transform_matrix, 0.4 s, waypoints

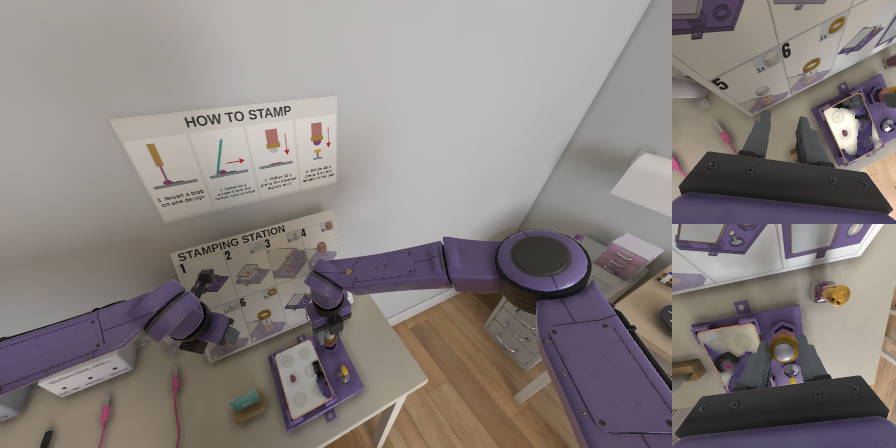R 462 14 854, 0 0 -100, 43 -90 0, 38. L 425 249 917, 31 -7 -95, -20 -98 0, 36. Base. Camera 136 0 1462, 78 -1 -62, -1 -100 0
right matrix: 0.902 0.432 0.002 0.462 0.432 -0.902 0.001 0.014 0.002 0.000 -1.000 0.854; gripper: 0.038
left matrix: 0.929 -0.205 0.307 0.425 -0.194 -0.979 -0.066 0.249 0.314 0.001 -0.949 0.917; gripper: 0.036
base: 0.000 0.000 0.000

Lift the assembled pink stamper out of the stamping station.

right matrix: 0.902 0.431 0.001 0.462 0.431 -0.902 0.001 0.015 0.001 -0.001 -1.000 0.861; gripper: 0.031
